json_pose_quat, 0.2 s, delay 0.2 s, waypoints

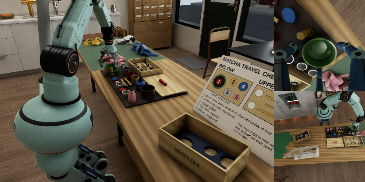R 303 440 74, 0 0 -100, -21 98 0, 107, tips 0 -61 147, 54 31 147, -54 31 147. Base. Camera -55 -878 583, 34 82 -47, 92 -39 -2
{"arm": {"position": [0.303, 0.440, 0.074], "rotation": [0.002, -0.107, 0.994, -0.001], "gripper": 0.107, "thumb": [0.000, -0.061, 0.147], "index": [0.054, 0.031, 0.147], "middle": [-0.054, 0.031, 0.147]}, "base": [0.000, 0.000, 0.000]}

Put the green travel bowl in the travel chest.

{"arm": {"position": [0.302, 0.439, 0.064], "rotation": [0.002, -0.107, 0.994, 0.000], "gripper": 0.094, "thumb": [0.000, -0.053, 0.147], "index": [0.045, 0.026, 0.147], "middle": [-0.050, 0.028, 0.147]}}
